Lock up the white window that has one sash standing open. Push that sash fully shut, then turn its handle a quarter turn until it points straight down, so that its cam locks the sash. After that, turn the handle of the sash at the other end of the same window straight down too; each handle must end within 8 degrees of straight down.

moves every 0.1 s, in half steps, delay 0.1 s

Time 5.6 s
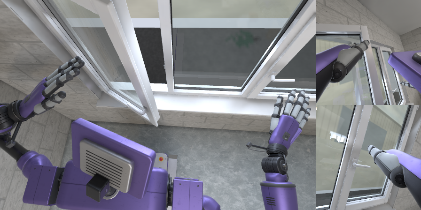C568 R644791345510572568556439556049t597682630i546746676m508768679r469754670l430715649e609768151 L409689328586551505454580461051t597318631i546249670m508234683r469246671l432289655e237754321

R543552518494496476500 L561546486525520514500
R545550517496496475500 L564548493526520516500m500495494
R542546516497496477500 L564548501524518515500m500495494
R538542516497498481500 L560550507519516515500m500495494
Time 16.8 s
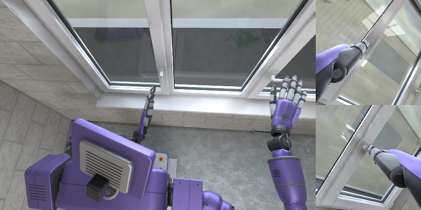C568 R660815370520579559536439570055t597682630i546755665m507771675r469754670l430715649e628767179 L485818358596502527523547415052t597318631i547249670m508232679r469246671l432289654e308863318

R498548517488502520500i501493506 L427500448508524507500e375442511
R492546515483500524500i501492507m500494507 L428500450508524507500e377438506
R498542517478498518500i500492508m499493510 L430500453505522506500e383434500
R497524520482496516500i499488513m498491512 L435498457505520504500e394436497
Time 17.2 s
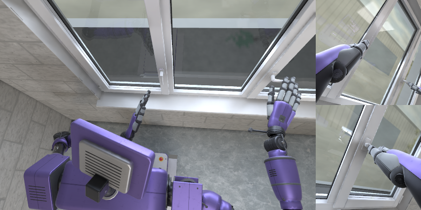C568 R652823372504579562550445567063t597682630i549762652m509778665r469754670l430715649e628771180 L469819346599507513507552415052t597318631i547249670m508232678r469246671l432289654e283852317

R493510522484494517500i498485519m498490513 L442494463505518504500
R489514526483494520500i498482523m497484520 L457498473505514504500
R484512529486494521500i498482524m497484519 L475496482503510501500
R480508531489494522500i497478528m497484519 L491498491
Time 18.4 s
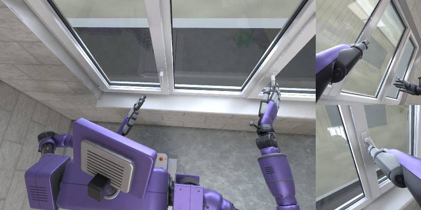C568 R626822380463559572581482556049t597682630i539754664m502759688r469754670l430715649e629777183 L459818339599510503497554416052t597318631i547249670m508232678r469246671l432289654e267842315

R421484512497482515500i506479523m508501500
R429482510498480513500i506477525m507501499
R433482510498478510500i507474527m507501499
R438480510499478507500i508475526
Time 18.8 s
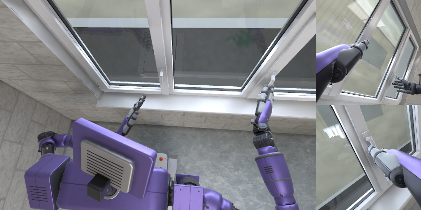C568 R618817381455551573584495555051t597682630i538755664m510762686r469754670l430715649e629777184 L459818339599510503497554416052t597318631i547249670m508232678r469246671l432289654e267842315

R439480509501478506500i509473527m500505494
R444482509499478503500i510474526m497505494
R441484508500476500500i511472527m496505494
R441486508500476496500i512471529
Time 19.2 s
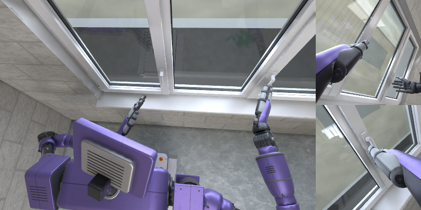C568 R615814381450545574584504554055t597682630i539757661m509767679r469754670l430715649e629775184 L459818339599510503497554416052t597318631i547249670m508232678r469246671l432289654e267842315

R443488507501478493500i512469531
Ri513467532
Ri514466533
R446492508502476487500i515464534
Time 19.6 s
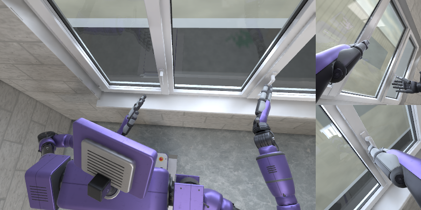C568 R615813381449544574584507554055t597682630i543758661m508768678r469754670l430715649e629775184 L459818339599510503497554416052t597318631i547249670m508232678r469246671l432289654e267842315

Ri515463535
Ri514462535
Ri513462535
Ri512461535
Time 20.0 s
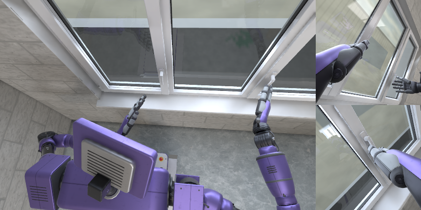C568 R615813381449543575584508553055t597682630i547757662m508768678r469754670l430715649e629775183 L459818339599511503497554416052t597318631i547249670m508232678r469246671l432289654e267842315

L491498496
L488496495
Ri511462534
hold
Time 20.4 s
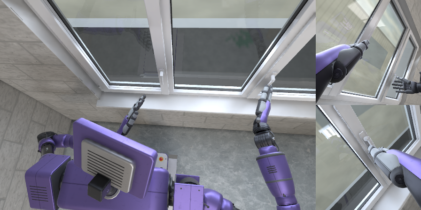C568 R615813381449543575584508553054t597682630i548756663m508768678r469754670l430715649e629775183 L458818339599511503497554416052t597318631i547249670m508232678r469246671l432289654e266842314

hold
R462496497501474477500
R483500484500474470500
R495496473i510463533e512448519
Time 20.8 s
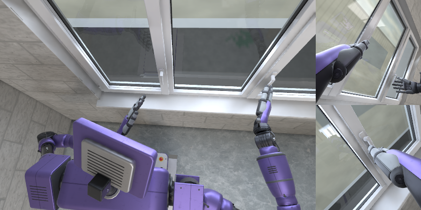C568 R617814379449546573583506555052t597682630i549752668m508768678r469754670l430715649e629773182 L458818339599510503497554416052t597318631i547249670m508232678r469246671l432289654e267842314

R499490469502478478500
R491492453506486477500i507468526
R480502436506492472500i505472522
R473512422506498468500i504473521
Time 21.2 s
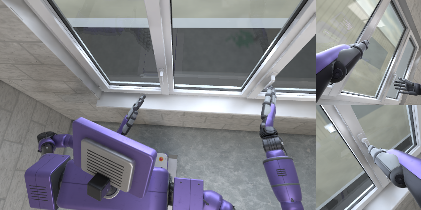C568 R621815370450550571581499558043t597682630i554734686m508769678r469754670l430715649e625768174 L458818339599510503497554416052t597318631i547249670m508232678r469246671l432289654e267842314

R480520418506498465500i505487510
R497526416504500469500i493523483
R499526412502500474500i491530475
R498518418500500479500i490525477
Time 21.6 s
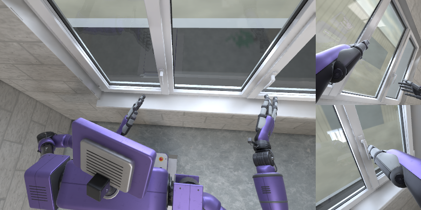C568 R619820353466557575581477554046t597682630i551740682m508769678r469754670l430715649e610784155 L458818339599510503497554416052t597318631i547249670m508232678r469246671l432289654e267842314

R499512428499500485500i496511488
R501510445499500489500
R502508461499498494500 L501500497
R500504478
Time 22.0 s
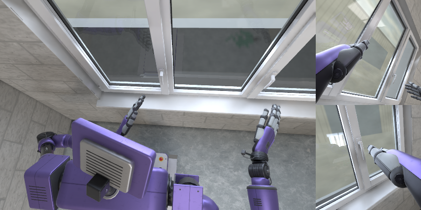C568 R620823341474559576580468552052t597682630i547751670m508769678r469754670l430715649e598788144 L458818339599510503497554416052t597318631i547249670m508232678r469246671l432289654e266842314

hold
R501500497
hold
hold
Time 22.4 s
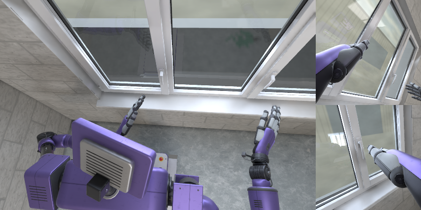C568 R620823340473560575579469553052t597682630i547751670m508769678r469754670l430715649e599784143 L458818339599510503497554416052t597318631i547249670m508232678r469246671l432289654e266842314

hold
R498498496
hold
hold
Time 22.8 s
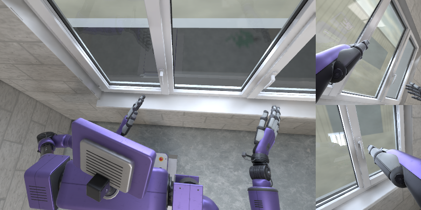C568 R620823340473560575579469553052t597682630i547751670m508769678r469754670l430715649e599784143 L458818339599510503497554416052t597318631i547249670m508232678r469246671l432289654e266842314

hold
hold
hold
hold
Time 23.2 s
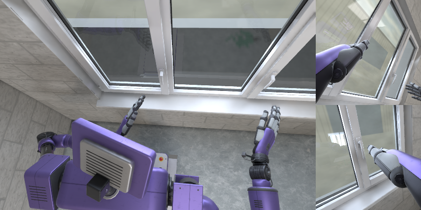C568 R620823340473560575579469553052t597682630i547751670m508769678r469754670l430715649e599784143 L458818339599510503497554416052t597318631i547249670m508232678r469246671l432289654e266842314

hold
hold
hold
hold
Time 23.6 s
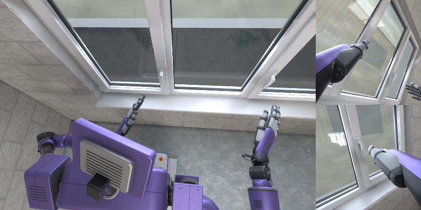C568 R620823340473560575579469553052t597682630i547751670m508769678r469754670l430715649e599784143 L458818339599510503497554416052t597318631i547249670m508232678r469246671l432289654e266842314

done
